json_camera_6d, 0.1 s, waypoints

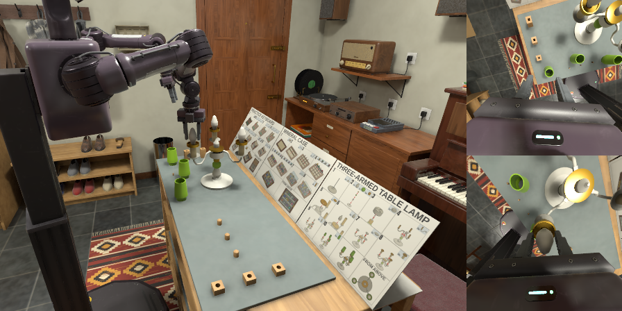R -176 -81 1231, -1 91 41, 100 4 -7, 43. L -306 -293 1479, 19 89 40, 2 41 -91, 46. Base. Camera 714, 1 -91 -41
{"right": {"position": [-0.176, -0.081, 1.231], "rotation": [0.079, -0.405, 0.911, 0.997, 0.038, -0.070], "gripper": 0.043}, "left": {"position": [-0.306, -0.293, 1.479], "rotation": [0.981, -0.185, -0.056, 0.025, 0.407, -0.913], "gripper": 0.046}, "base": [0.000, 0.000, 0.000]}

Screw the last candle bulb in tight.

{"right": {"position": [-0.176, -0.080, 1.231], "rotation": [-0.675, -0.304, 0.672, 0.737, -0.272, 0.618], "gripper": 0.043}, "left": {"position": [-0.306, -0.293, 1.479], "rotation": [0.981, -0.184, -0.056, 0.025, 0.408, -0.913], "gripper": 0.047}, "base": [0.000, 0.000, 0.000]}
